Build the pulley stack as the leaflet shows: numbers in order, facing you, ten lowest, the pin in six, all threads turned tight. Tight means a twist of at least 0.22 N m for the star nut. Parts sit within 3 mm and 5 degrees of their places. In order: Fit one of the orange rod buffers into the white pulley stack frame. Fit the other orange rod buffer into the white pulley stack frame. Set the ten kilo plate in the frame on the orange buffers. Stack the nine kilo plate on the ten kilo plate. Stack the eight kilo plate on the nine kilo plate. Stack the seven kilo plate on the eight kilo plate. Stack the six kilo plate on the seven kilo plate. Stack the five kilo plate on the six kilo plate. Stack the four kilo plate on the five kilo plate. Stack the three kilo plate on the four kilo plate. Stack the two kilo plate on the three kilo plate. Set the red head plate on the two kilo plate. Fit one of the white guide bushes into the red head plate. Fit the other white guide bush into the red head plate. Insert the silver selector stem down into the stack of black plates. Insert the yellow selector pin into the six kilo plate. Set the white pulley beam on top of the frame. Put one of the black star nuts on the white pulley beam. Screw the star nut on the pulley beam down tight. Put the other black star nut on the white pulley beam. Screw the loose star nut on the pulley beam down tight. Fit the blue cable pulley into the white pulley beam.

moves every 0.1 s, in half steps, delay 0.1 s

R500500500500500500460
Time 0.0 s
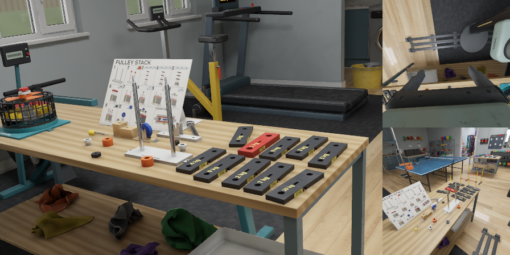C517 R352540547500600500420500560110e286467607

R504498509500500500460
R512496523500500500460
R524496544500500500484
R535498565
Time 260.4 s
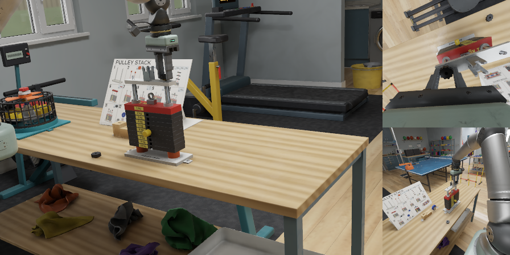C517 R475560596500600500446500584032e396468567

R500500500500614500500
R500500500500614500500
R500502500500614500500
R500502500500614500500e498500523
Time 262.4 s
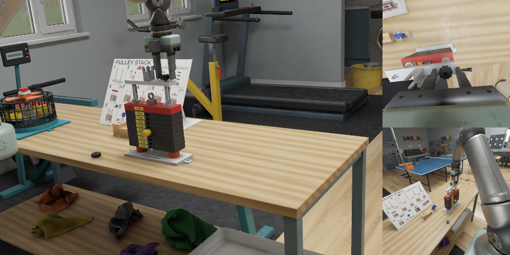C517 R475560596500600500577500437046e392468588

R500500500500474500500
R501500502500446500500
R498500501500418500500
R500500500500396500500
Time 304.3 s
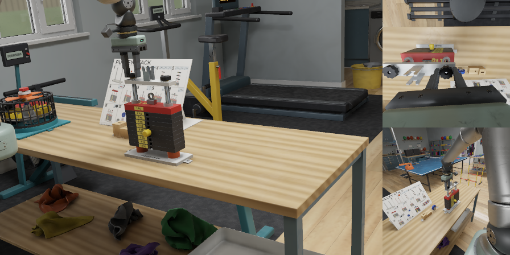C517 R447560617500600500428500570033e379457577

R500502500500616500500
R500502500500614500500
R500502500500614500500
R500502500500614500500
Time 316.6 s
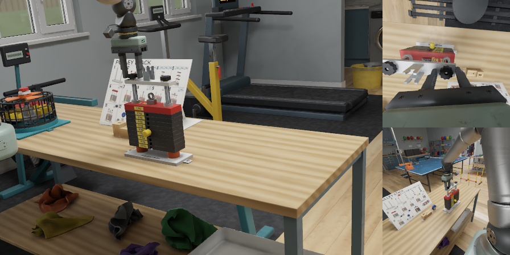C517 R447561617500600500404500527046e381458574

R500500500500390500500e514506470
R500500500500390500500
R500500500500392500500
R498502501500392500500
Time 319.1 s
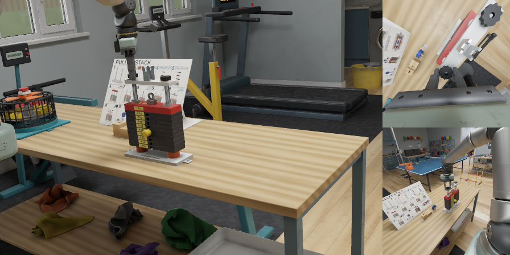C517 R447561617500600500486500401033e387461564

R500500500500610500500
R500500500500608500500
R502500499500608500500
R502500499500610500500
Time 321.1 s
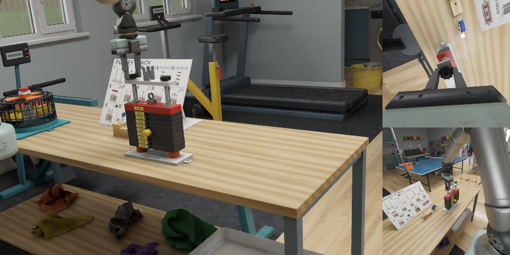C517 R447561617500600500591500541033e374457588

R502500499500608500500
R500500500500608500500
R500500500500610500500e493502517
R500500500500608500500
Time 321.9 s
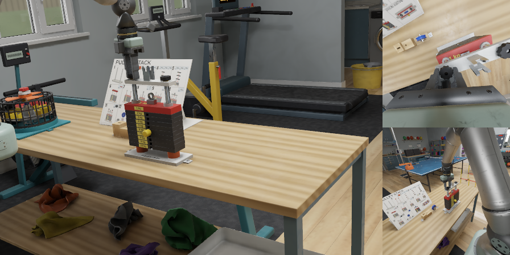C517 R447561617500600500555500416033e371457596

R500500500500502500500
hold
R502500499500500500513
hold
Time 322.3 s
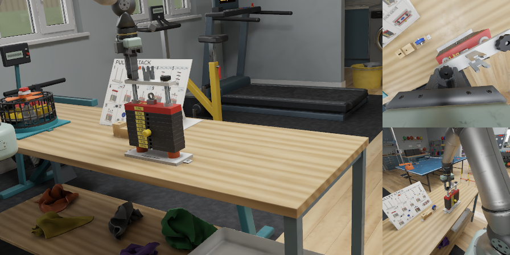C517 R447561617500600500549500413033e371458596

R500498500
hold
R500500500500498500500
R500502500500480500500
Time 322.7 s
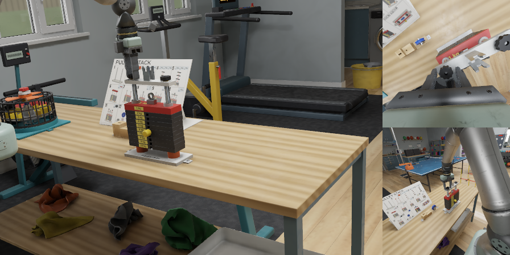C517 R447561617500600500549500413046e371457596

R500502500500454500500
R500500500500426500500
R500500500500404500500
R500500500500394500500
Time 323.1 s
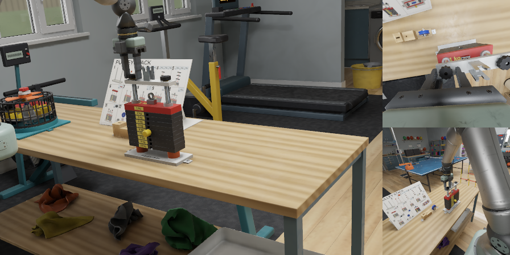C517 R447561617500600500586500449046e372457593

R499500498498390501500
R500498500500390500500
R500498500500390500500e511498472
R500500500500390500500
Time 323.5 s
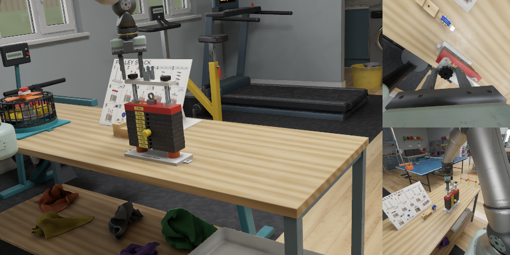C517 R447561617500600500598500520046e374457590

R500500500500390500500
R500500500500392500500
R500500500500392500500
R500502500498390501500
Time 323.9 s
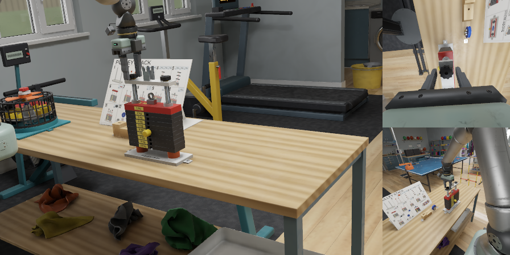C517 R447561617500600500551500586046e376456585

R500502500498390501500
R500500500500392500500
R500500500500392500500
R500500500500390500500e513502473
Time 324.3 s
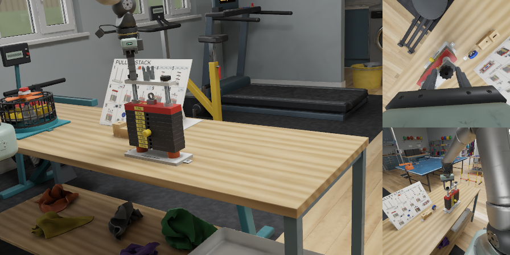C517 R447561617500600500462500592046e378457580

R500500500500390500500
R500500500500390500500
R498500501500390500500
R500500500500392500500
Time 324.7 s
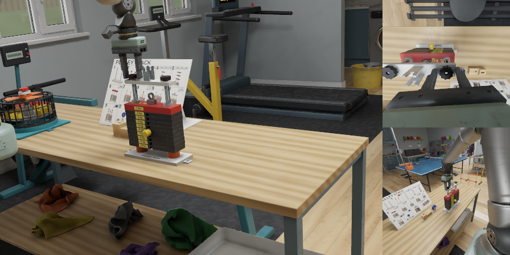C517 R447561617500600500406500533046e381457574

R502500499500392500500
R500500500500390500500
R500500500500390500500
R500500500500390500500
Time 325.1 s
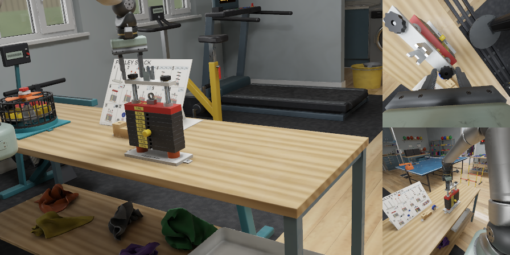C517 R447561617500600500407500462046e383458571

R500500500500390500500e518512469
R500500500500392500500
R500500500500392500500
R500500500500390500500
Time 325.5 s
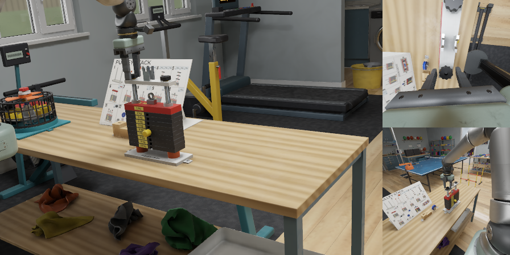C517 R447561617500600500465500406046e386460565

R500500500500392500500
R500500500500408500500
R500500500500428500500
R500500500500458500500
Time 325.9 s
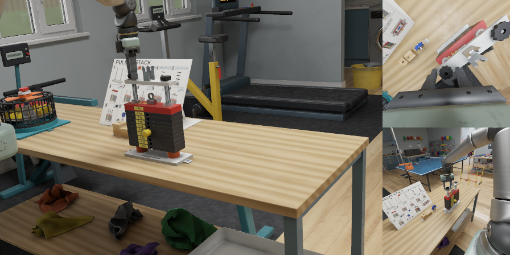C517 R447561617500600500544500410046e390464558

hold
hold
hold
R500500500502500499460
R500500500502500499460
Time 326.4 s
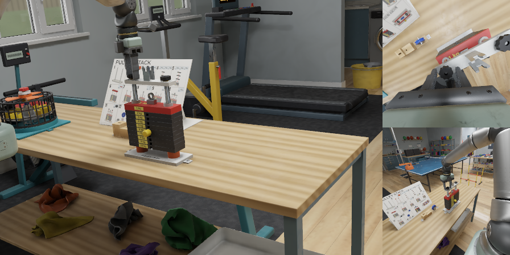C517 R447561617500600500549500413046e391464558

R500500500500500500461
hold
R500500500500502500500
R500500500500520500500
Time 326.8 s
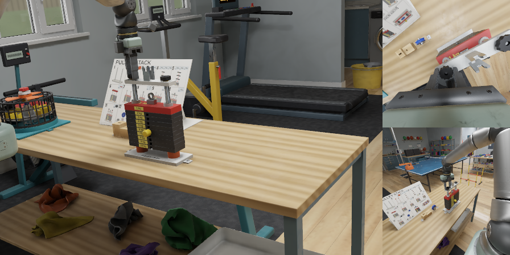C517 R447561617500600500549500413033e391464557

R500500500500546500500
R500500500500576500500
R500500500500598500500
R500500500500606500500e486488525
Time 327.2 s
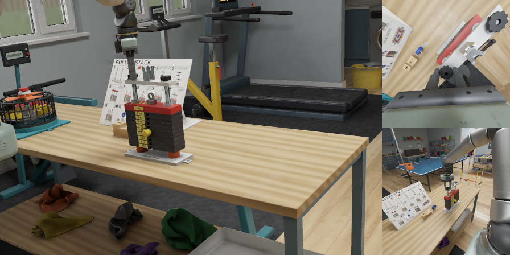C517 R447561617500600500498500400033e388461562

R500500500500608500500
R500500500500610500500
R500500500500610500500
R500500500500610500500
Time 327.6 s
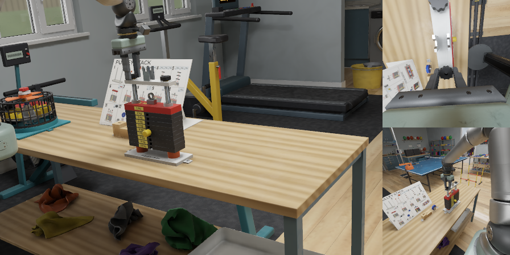C517 R447561617500600500425500434033e384459568

R500500500500610500500
R500500500500610500500
R500500500500610500500
R500500500500610500500
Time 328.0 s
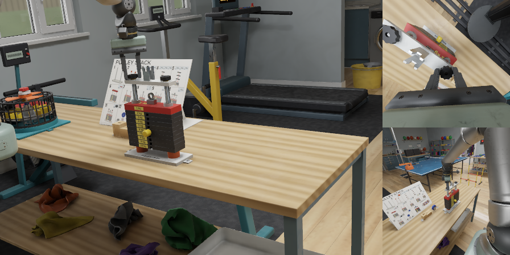C517 R447561617500600500400500501033e382458572

R500500500500610500500
R500500500500610500500e493498517
R502500499500608500500
R502500499500586500500
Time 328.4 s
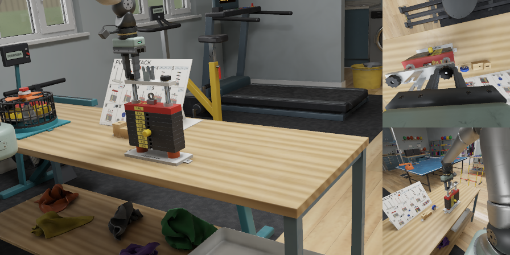C517 R447561617500600500441500581033e379457578

R502500499500556500500
R502500499500540500500
R502500499500536500500
R502500499500536500500
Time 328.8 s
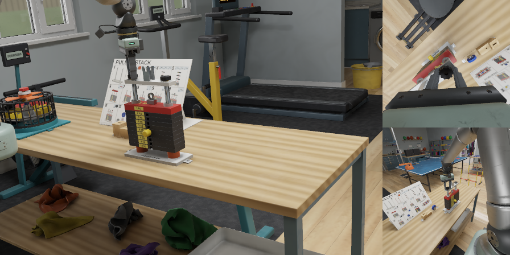C517 R447561617500600500471500596033e378457580

R502500499500538500500
R502500499500560500500
R502500499500590500500
R502500499500606500500
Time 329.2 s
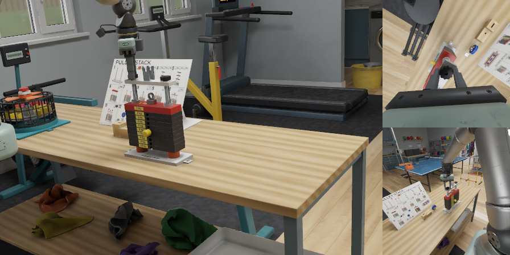C517 R447561617500600500521500598033e377457583

R502500499500606500500
R502500499500584500500
R502500499500556500500
R502500499500540500500
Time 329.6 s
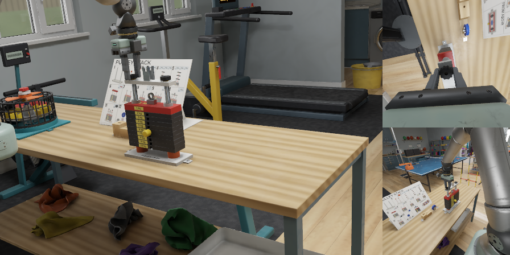C517 R447561617499600500572501569033e376457586

R502500499500536500500
R502500499499536498500
R502500499499538498500
R502500499500562500500e497500504
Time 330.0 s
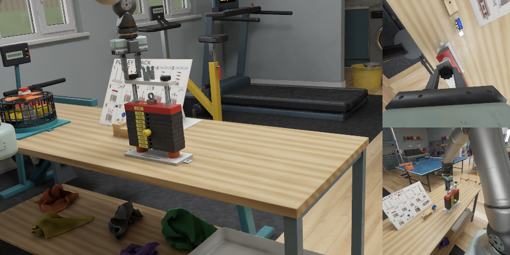C517 R447561617500600500590501543033e375457589

R502500499500588500500
R502500499500580500500
R502500499500556500500
R501500497500540500500
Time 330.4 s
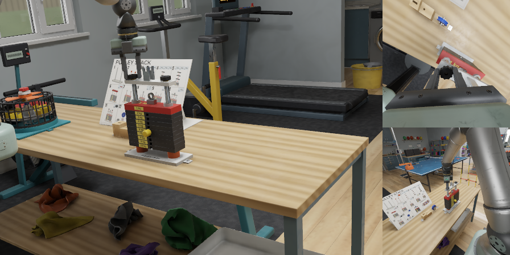C517 R447561617499600500599501489033e374457591

R501500497500536500500
R501500497500536500500
R502500499500538500500
R501500497500560500500
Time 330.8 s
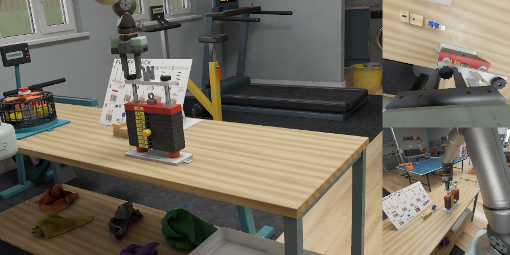C517 R447561617500600500594501465033e373457592

R501500497500588500500
R499500498500590500500
R499500498500572500500
R499500498500542500500
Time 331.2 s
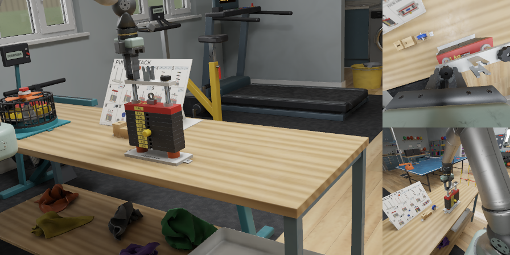C517 R447561617500600500554500416033e371458596

R499500498500516500500
hold
hold
R500500500500498500513
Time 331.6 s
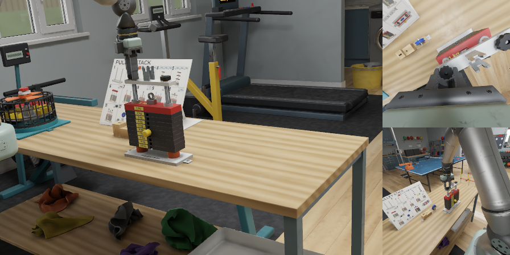C517 R447561617500600500547500412033e371458597

hold
R500500500
R500500500500500500500
R500500500500490500500
R500500500500468500500
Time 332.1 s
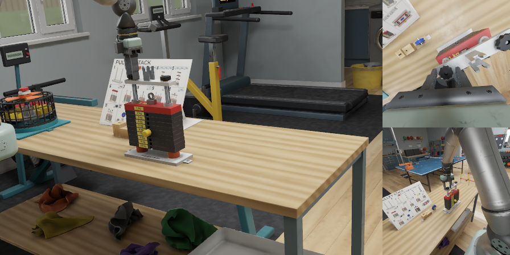C517 R447561617500600500548500412046e371458597

R500500500500442500500
R500500500500414500500
R500500500500398500500e511496472
R500500500500392500500
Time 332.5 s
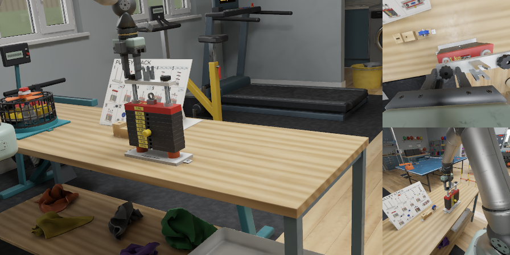C517 R447561617500600500585500448046e373457593

R500500500500392500500
R500500500500392500500
R500500500500392500500
R500500500500392500500
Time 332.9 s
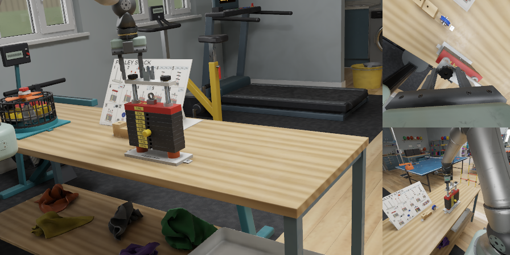C517 R447561617500600500596500527046e375457588

R500500500500392500500
R500500500500392500500
R500500500500398500500
R500500500500418500500
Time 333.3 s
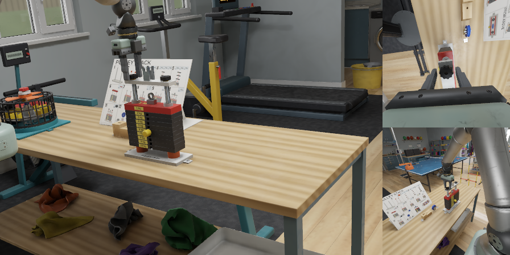C517 R447561617500600500555500584046e376457585

R500500500500444500500
R500500500500472500500
hold
hold
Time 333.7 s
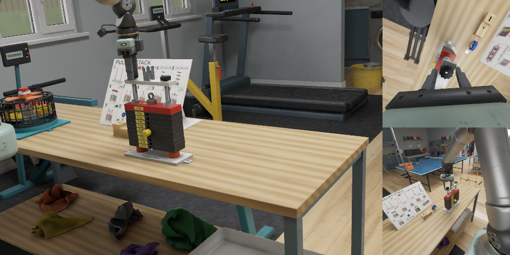C517 R447561617500600500512500599046e377457583

R500500500500502500460
R500500500500500500460
R500500500500500500460
R500500500498500501490
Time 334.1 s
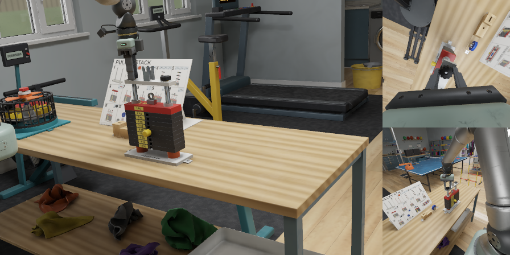C517 R447561617500600500512500599033e377457583

R500500500498502501490
R500500500500516500490
R500500500500536500500e500500500
R500500500500560500500
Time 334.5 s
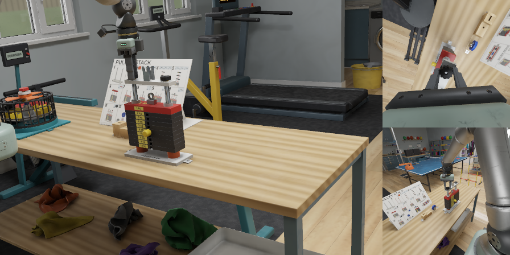C517 R447561617500600500521500598033e377457583

R500500500500576500500
R500500500500572500500
R500500500500558500500
R500500500500544500500
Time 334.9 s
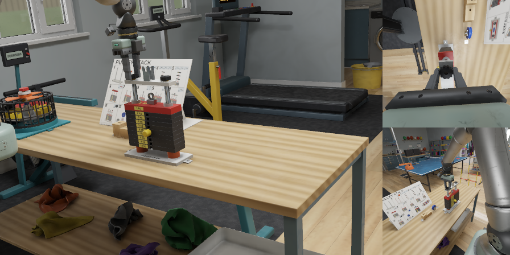C517 R447561617500600500562500578033e376457585

R500500500500536500500
R500500500500534500500
R500500500500534500500
R500500500500532500500
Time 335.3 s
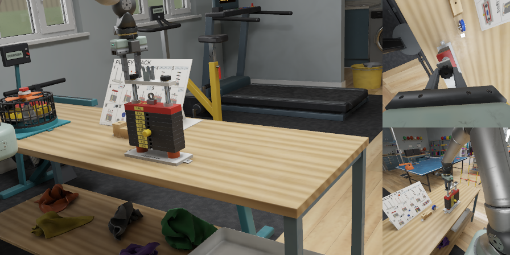C517 R447561617500600500584500554033e375457587

R500500500500532500500
R500500500500524500500
hold
hold
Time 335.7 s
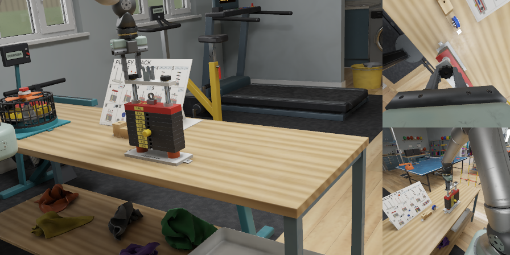C517 R447561617500600500592500539032e375457588

R500500500500516500500
R500500500500528500500
R500500500500522500500
hold
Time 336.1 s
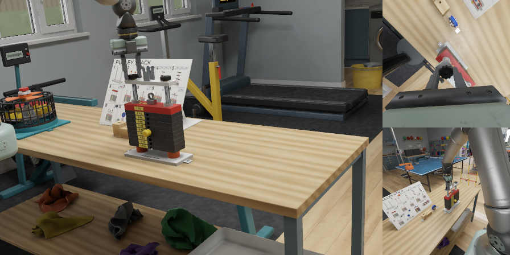C517 R447561617500600500596500530033e374457589

hold
R500500500500502500540
hold
hold
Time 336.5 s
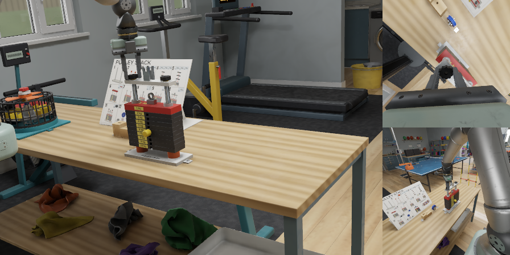C517 R447561617500600500596500527033e374457589

R500500500500502500500
hold
hold
R500482500
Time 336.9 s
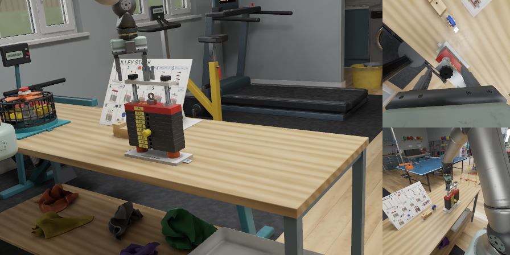C517 R447561617500600500597500526072e374457589

R500460500
R500444504
R500442513500504500500
R499472543500524500500
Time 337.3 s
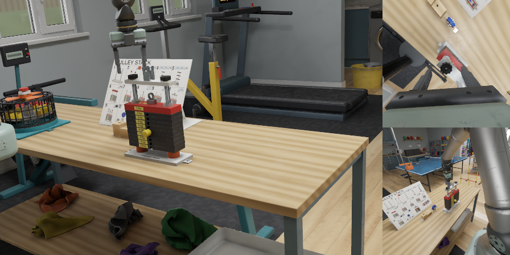C517 R447554617500600500597500526072e372455588

R498512572500546500500
R499546592500556500500
R500564594500558500500
R500580589500554500500e532544564
